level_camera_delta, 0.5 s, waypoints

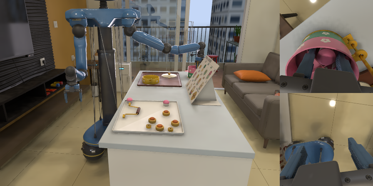R -500 573 1450, 1 100 -5, -98 0 -18, 94. L 558 459 1926, 0 100 0, -79 0 -61, 48. Base. Camera 1361, 0 34 94, 100 1 0

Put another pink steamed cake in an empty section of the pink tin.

L502467500501500485500 B500500500
